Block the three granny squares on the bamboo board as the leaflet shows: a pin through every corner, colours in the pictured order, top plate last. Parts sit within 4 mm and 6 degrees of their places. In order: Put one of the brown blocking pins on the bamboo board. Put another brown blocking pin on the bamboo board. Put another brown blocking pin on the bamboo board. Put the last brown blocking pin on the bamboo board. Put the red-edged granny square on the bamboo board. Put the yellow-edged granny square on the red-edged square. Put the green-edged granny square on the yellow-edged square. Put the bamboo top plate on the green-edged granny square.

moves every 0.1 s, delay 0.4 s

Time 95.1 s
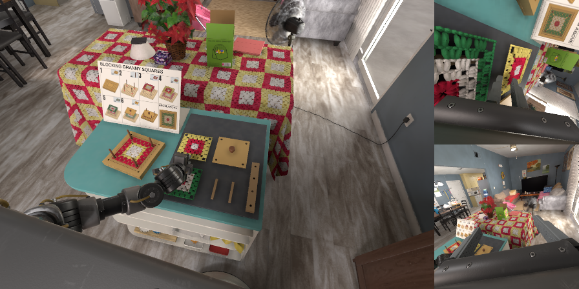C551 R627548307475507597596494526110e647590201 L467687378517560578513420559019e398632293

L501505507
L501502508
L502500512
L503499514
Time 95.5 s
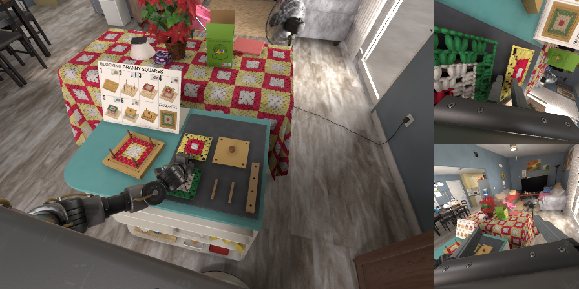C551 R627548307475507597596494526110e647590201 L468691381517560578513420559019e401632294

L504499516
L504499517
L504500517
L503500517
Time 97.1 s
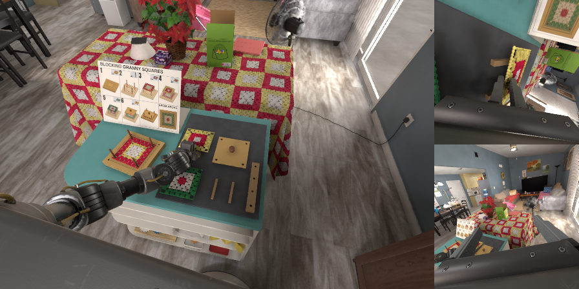C551 R627548307475507597596494526110e647590201 L471691397517559579513419558012e410631303

L499489496512501497500
L498485493515500496500
L497483492517500496500
L497483492516500497500
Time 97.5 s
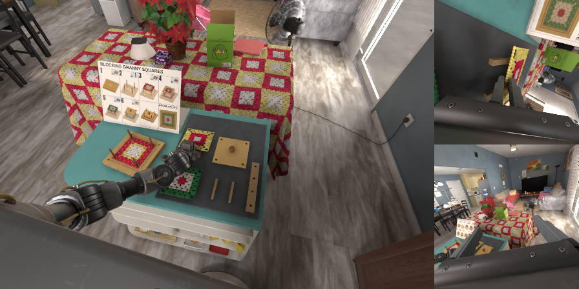C551 R627548307475507597596494526110e647590201 L471690397517558580512418556012e410631303

L495483490515500497500
L491478484513500497500
L485475476512500497500e480500484
L476472470512499497500e473497481
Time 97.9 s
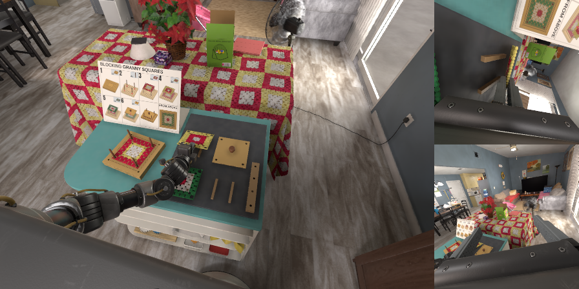C551 R627548307475507597596494526110e647590201 L471683394521535592508406534005e409634297

L469472468513500497500
L460478474510502498500
L452486481506503499500
L448493490503504499500
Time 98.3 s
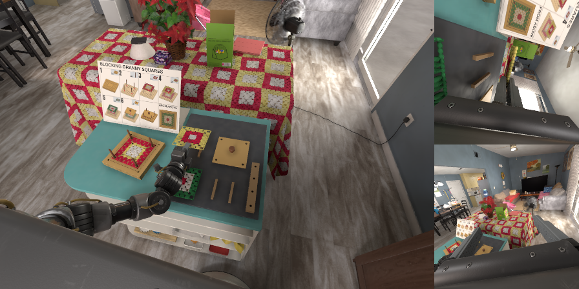C551 R627548307475507597596494526110e647590201 L466675387522520596504402519005e405635292

L446498495502504499500
L446500499501505500500
L447500499501505500500
L447500499501504500500
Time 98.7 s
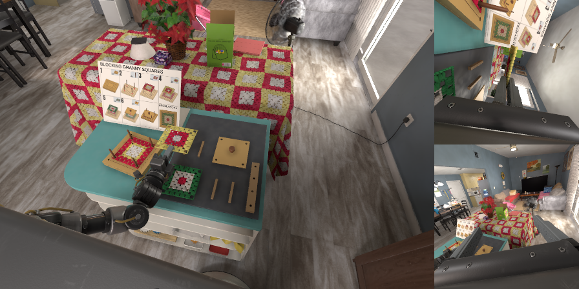C551 R627548307475507597596494526110e647590201 L447667378525508596502400508005e386628284

L446501499500504500500e476477498
L446500499500504500500e480479500
L447501499501504500500
L453506499501504500500
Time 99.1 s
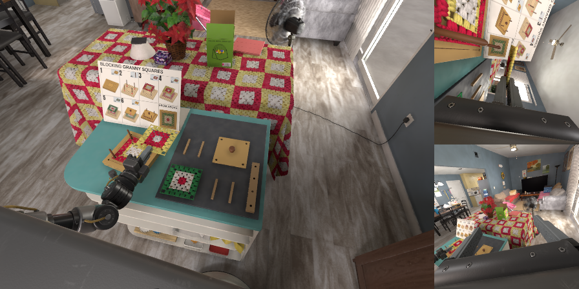C551 R627548307475507597596494526110e647590201 L426667377531507595502400506005e373618281

L461510500501503500500
L476513499500502500500
L488514499
L496509500
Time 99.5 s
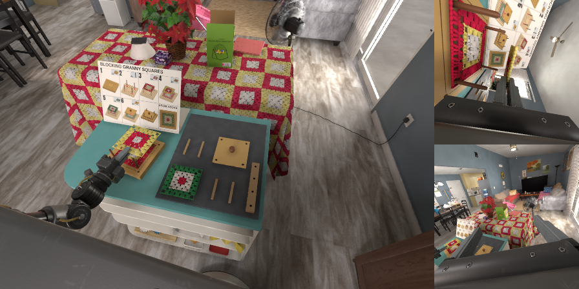C551 R627548307475507597596494526110e647590201 L405668377537506593502400505005e366612281

hold
hold
hold
L501499505498500501500
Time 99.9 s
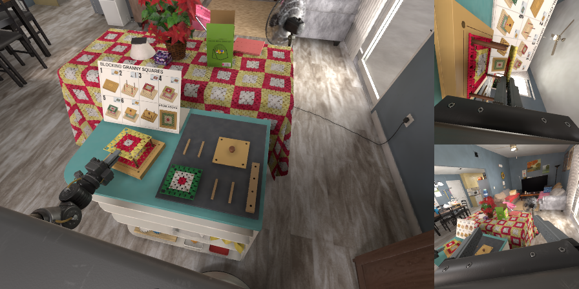C551 R627548307475507597596494526110e647590201 L398673376539506592502400505005e369615280

L502499508496500502500
L502498507
L501500502498500501500
hold
hold
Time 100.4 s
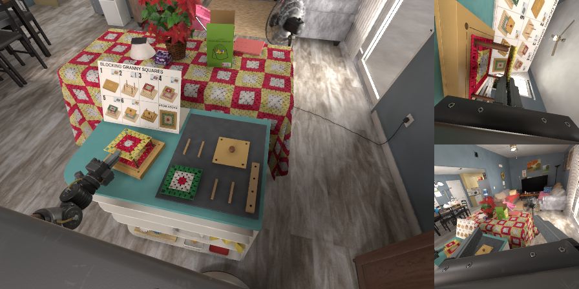C551 R627548307475507597596494526110e647590201 L398673377539507592503400506005e369615280

hold
L500502501501500500500
L500503500503500499500
L500504500504500498500
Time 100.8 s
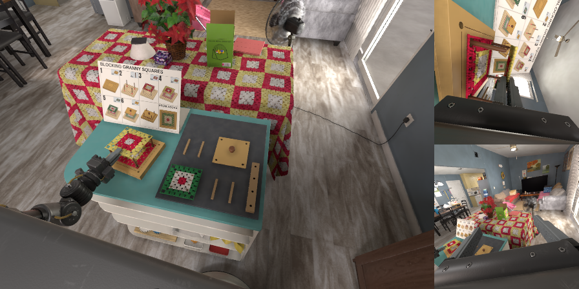C551 R627548307475507597596494526110e647590201 L399672379539510592504400509005e367612282

L499503499505500498500
L500504499505500498500
L500505499
L500506500
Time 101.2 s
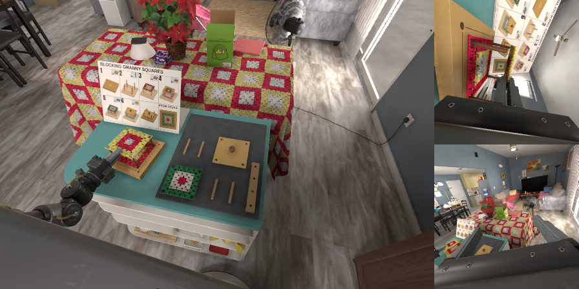C551 R627548307475507597596494526110e647590201 L399673379539507592503400506005e370616281

L500506500
L500507499
L499506500
L500506500
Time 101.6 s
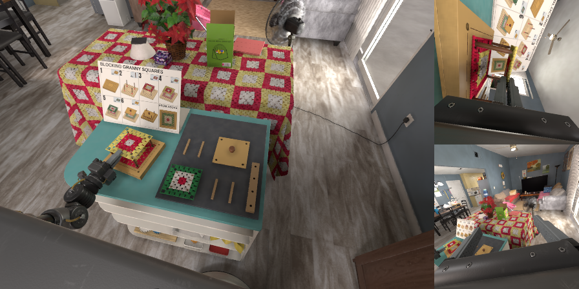C551 R627548307475507597596494526110e647590201 L398675378539501592501400501005e374620281

L500507500498500501500
L500507500497500501500
L500507500497500501500
L500507500497500501500
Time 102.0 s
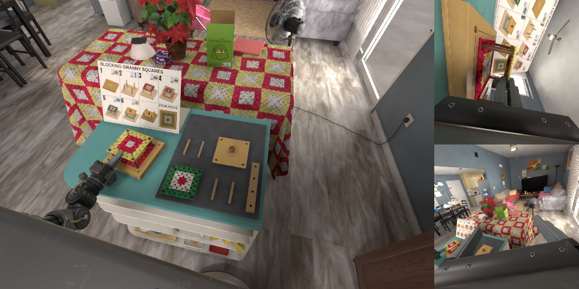C551 R627548307475507597596494526110e647590201 L398678378539501592501400501005e378623281

L500507501497500502500
L500507501497500502500
L500507500496500501500
L500507500496500501500
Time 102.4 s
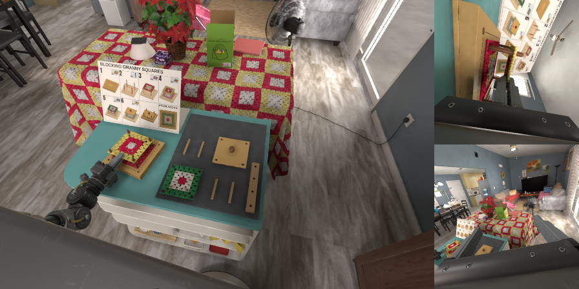C551 R627548307475507597596494526110e647590201 L398681378539505592502400505005e378623281

L500505500497500501500
hold
L500501500
hold
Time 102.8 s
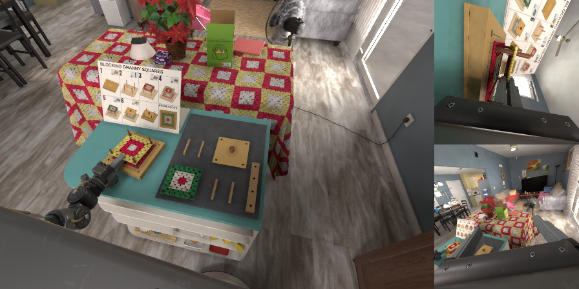C551 R627548307475507597596494526110e647590201 L398683378539510592504400509005e377622282

hold
L500500500500500500514
hold
hold
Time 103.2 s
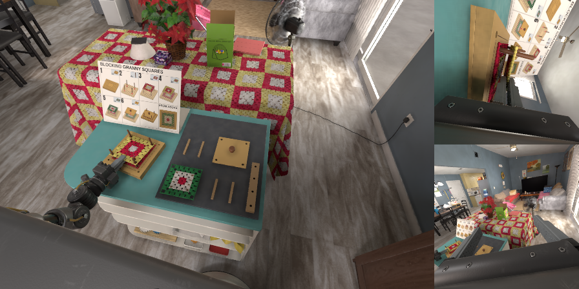C551 R627548307475507597596494526110e647590201 L398685379539512591505401511005e376622282

hold
hold
L501501501495500502500
L501502502489500505500
